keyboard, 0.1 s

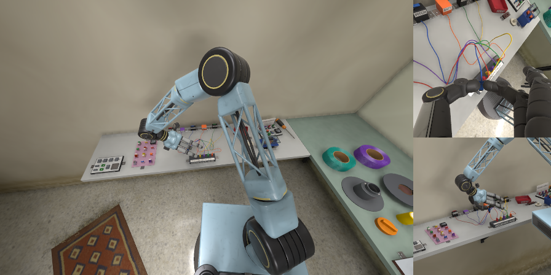R -117 707 509, 61 77 17, 68 -40 -62, 5, tips 0 -16 159, 30 95 176, 0 12 161, -30 95 176. Camera 831, 0 77 64, 100 0 0

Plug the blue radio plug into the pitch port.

> a1 f2 s4 i3 e2 l2 x5
